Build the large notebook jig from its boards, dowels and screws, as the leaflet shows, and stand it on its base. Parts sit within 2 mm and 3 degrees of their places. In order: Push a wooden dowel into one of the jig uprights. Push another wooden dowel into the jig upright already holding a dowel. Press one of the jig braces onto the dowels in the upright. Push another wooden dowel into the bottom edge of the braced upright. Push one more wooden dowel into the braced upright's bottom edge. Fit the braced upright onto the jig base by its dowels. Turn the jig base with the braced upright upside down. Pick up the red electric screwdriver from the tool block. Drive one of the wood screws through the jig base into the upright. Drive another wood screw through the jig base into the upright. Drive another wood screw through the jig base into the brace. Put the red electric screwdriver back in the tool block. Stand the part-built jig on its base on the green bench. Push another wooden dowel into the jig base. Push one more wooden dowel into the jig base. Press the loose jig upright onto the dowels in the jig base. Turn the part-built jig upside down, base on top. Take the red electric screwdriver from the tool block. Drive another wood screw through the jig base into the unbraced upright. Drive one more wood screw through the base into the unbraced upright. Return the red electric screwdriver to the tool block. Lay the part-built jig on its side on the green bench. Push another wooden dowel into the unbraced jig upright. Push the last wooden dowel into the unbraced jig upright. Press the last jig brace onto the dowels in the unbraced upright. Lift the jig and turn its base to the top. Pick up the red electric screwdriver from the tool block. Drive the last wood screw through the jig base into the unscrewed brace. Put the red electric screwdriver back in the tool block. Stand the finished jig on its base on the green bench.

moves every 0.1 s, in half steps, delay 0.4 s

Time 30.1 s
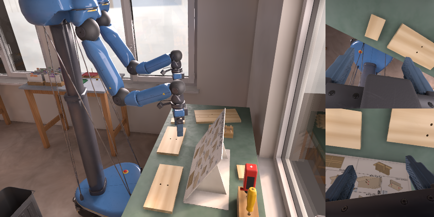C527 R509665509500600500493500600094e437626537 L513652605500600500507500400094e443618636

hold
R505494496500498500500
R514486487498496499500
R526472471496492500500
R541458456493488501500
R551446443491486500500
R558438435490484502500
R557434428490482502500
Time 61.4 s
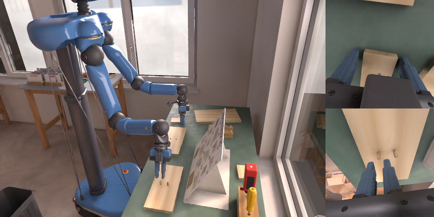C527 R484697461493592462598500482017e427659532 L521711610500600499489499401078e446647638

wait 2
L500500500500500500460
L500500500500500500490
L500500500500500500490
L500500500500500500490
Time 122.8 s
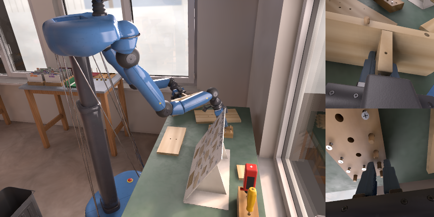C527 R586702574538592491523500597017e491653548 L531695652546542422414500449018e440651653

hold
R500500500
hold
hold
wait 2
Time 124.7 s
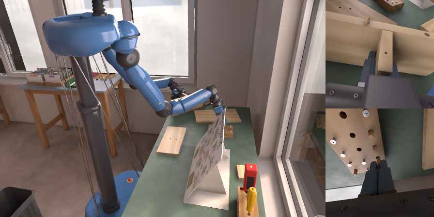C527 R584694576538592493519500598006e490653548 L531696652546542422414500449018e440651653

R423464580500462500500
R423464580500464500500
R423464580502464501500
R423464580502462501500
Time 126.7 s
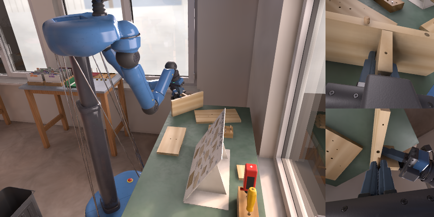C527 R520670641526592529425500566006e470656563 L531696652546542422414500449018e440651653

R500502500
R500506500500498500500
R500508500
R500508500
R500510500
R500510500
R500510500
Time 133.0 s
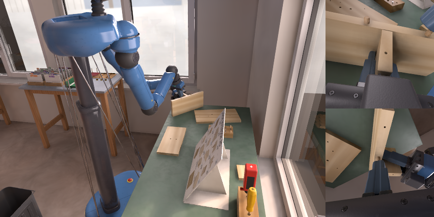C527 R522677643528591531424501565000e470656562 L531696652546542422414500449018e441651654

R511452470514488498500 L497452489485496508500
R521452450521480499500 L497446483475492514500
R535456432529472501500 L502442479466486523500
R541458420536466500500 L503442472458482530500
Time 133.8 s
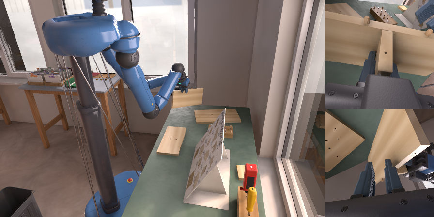C527 R530662627517582555412488546034e472659550 L531679647548531418423470444018e437653651

R523474447523478498500 L502474474449480534500
R515482467514486498500 L502484474451480534500
R505492485506492501500 L502490474451480534500
L501492476451480535500
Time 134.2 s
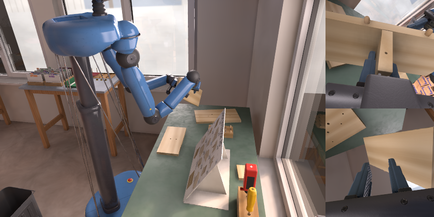C527 R538654609499563577404478517034e476660540 L532669641556512418445431453018e432656646

R497500501500500500500 L501494476451480535500
L501494476450480533500
L503496477450480533500
L503498477451480535500
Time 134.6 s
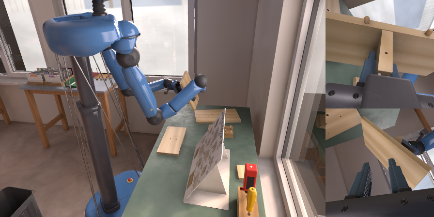C527 R540651604494558581403477508034e478659539 L533666635567499426474406478018e424660640

L503498477451480535500
L501498476451480534500
L500498478456482529500
L500500482462484526500
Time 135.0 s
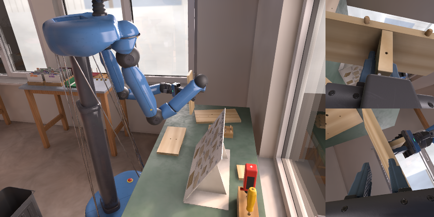C527 R540651605494558581403478508034e478659539 L534666630579493439502401514018e415662633

L500500487472488519500
L500500491482494513500
L500498496491498504500
hold
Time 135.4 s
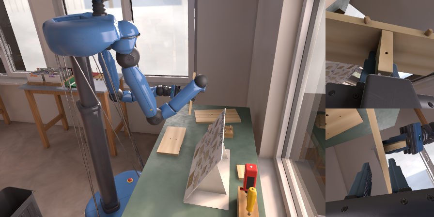C527 R540651605494558581403478509034e478659539 L535666625589495454520415548018e406663629

hold
hold
hold
hold
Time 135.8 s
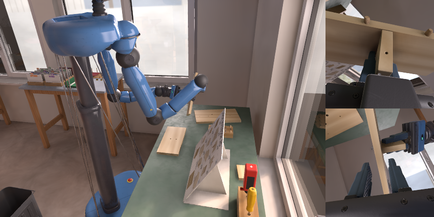C527 R540651605494558581403478509034e478659539 L535666624590496457523421556018e405663628

hold
R498500499
hold
R498498499
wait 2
R498504504
R499508511503500499500
R500512518
R498518526503502499500
R496522529
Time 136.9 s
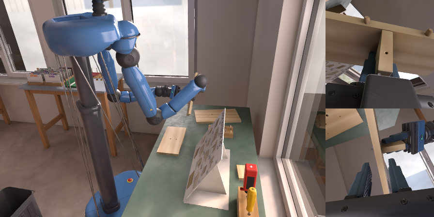C527 R540652605494558581403478509034e478659539 L535666624590496457523420556018e405663628

R497522532
R497520532502500501500
R497518528
R498512517
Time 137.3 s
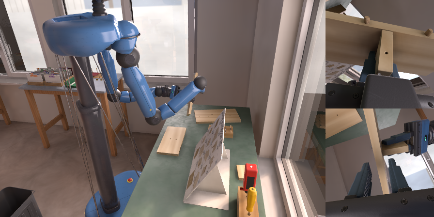C527 R540656610495556582403478509034e476660539 L535666624590496457523420556018e405663628

R499506511
hold
hold
R498500499500500500466
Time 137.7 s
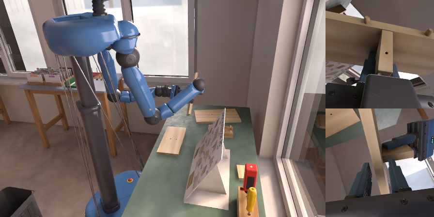C527 R539660616494556583403477509034e475660541 L535666624590496457523420556018e405663628

hold
hold
R500498500
hold
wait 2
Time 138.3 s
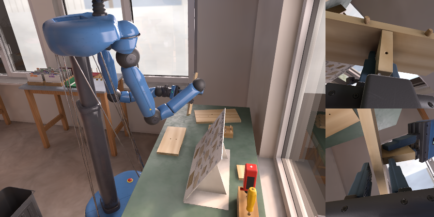C527 R539660617494556583403477509034e475660541 L535666624590496457523420556018e405663628

hold
hold
hold
L500498500500500500520
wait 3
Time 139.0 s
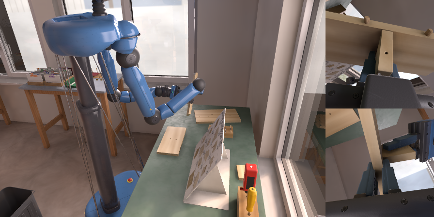C527 R540660617495556583403478509015e475660541 L535666624590496457523420556018e405663628

hold
hold
hold
hold
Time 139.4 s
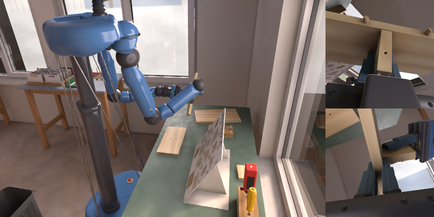C527 R539661617494556582403477509015e475660541 L535666624590496457523420556037e405663628

hold
hold
L496500498
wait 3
R504488500498496495500 L491500504
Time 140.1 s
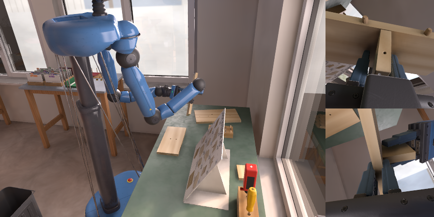C527 R540661617494556582403477509015e475660541 L535666624590496457523420556038e405663628

R513476502493488487500 L482500509
R522466505487480478500 L467500517
R533462506480472469500 L452500523
R538470504476464463500 L444502530506500505500
R540486500475458460500 L443500536515500510500
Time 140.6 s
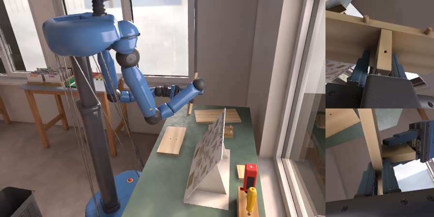C527 R540659617494558581402481507015e478659542 L533667625590496457523420556038e403663628

R542510497475456460500 L446498544528500516500
R541528494476456463500 L450498553539502524500
R542538492474454467500 L454500560549502532500
R543540495473452468500 L453498566555500537500
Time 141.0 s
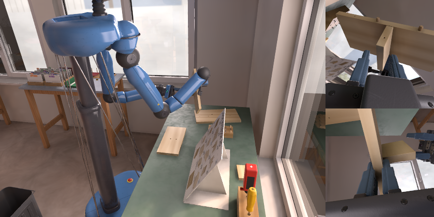C527 R548653618492573568402505483015e493652550 L523667631590501457526419553038e395662624

R544534498474450471500 L454498568557500538500
R545526500472448475500 L452496572557500538500
R546516503472446479500 L451494574557500538500
R547510504473444482500 L449492573557500538500
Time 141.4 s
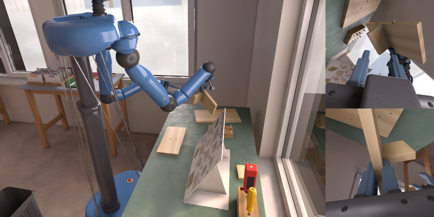C527 R558660617493587548418523447015e500646557 L511667642587532461543414526038e395662622

R547506504472444484500 L449490573557500538500
R543504504471446485500 L450490571555500537500
R536510500476454490500 L452488568552502535500
R528520498481464493500 L457488561547502531500
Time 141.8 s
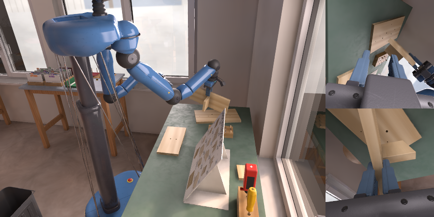C527 R568666617494596526452520415015e508636565 L500666658572568483567426491038e402663626

R519526498488478494500 L471490544536500523500
R509528500495488497500 L482492527523500516500
R503522499 L492494512
R498512499
